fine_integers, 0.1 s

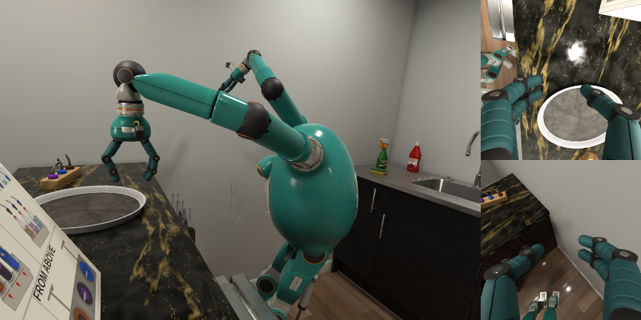R 436 -242 1391, 68 0 -73, -1 -100 -1, 50, tips 0 -34 146, 12 33 147, -12 33 147. L 428 602 1169, 1 0 -100, 74 67 1, 56, tips 0 37 145, 12 -36 147, -12 -36 146. Base. Camera 42 1219 1373, 18 -96 -22, -98 -20 5
43650,-24183,139105,-29191,249,-11502,5012,0,-3410,14573,1151,3312,14684,-1152,3312,14684,42846,60187,116893,12738,28582,97,5559,0,3703,14542,1151,-3568,14666,-1151,-3563,14650,0,0,0

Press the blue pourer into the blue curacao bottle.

43964,-23971,139031,-29219,238,-11471,5065,0,-3440,14598,1151,3347,14689,-1152,3347,14689,43135,60333,116681,12757,28603,67,5628,0,3731,14545,1151,-3600,14670,-1152,-3636,14706,1459,1244,-556
